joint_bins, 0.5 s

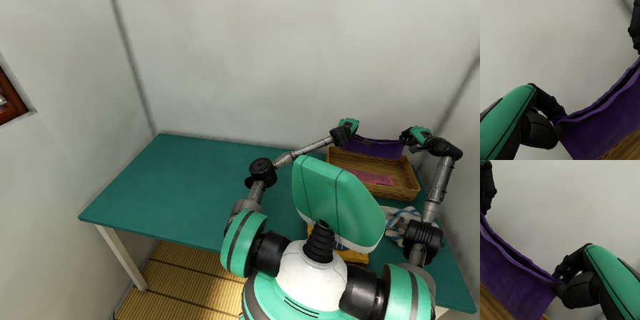R joints 97 13 -6 48 48 -60 -32, 845 -206 1023, 53 28 -80, 70 38 60, 0, tips 17 43 123, 22 58 125, 3 55 124, -12 51 122, -28 54 109. L joints 113 15 -72 66 32 -54 53, 812 7 1023, 60 -8 -80, -79 11 -60, 1, tips 16 -41 123, 22 -58 126, 4 -56 125, -12 -51 122, -28 -52 109. Torso joints 97. Base. Camera -263 0 1651, 68 39 -62, 47 -88 -4

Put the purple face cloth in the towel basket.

144 120 131 82 136 152 100 0 128 128 128 128 128 128 128 128 128 128 128 128 128 128 128 122 119 127 104 122 147 125 0 128 128 128 128 128 128 128 128 128 128 128 128 128 128 128 128 128 128 128
